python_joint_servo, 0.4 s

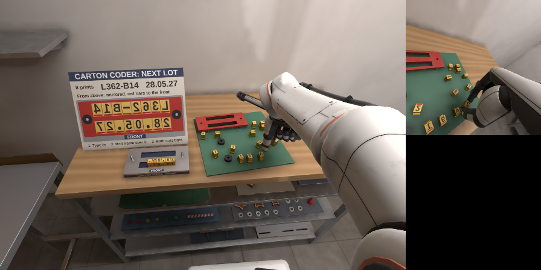R joints 9 -14 125 -43 52 41, 503 -131 85, -3 3 -100, 68 -73 -4, 9, tips 30 36 177, 30 73 175, 9 62 105, -14 57 94, -31 56 87. Torso joints 381. Base. Camera 23 150 593, 73 -5 -68, -7 -100 0
arm.servo_j([0.163, -0.247, 2.188, -0.755, 0.900, 0.720])
arm.gripper.move(0.009)
arm.move_thumb(0.030, 0.036, 0.177)
arm.move_index(0.030, 0.073, 0.175)
arm.move_middle(0.009, 0.062, 0.105)
arm.move_ring(-0.014, 0.057, 0.094)
arm.move_little(-0.031, 0.056, 0.087)
torso.move(0.381)
base.move(0.000, 0.000, 0.000)

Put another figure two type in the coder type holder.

arm.servo_j([-0.043, -0.287, 2.172, -0.733, 0.999, 0.660])
arm.gripper.move(0.000)
arm.move_thumb(0.031, 0.049, 0.175)
arm.move_index(0.029, 0.060, 0.169)
arm.move_middle(0.009, 0.061, 0.106)
arm.move_little(-0.031, 0.055, 0.087)
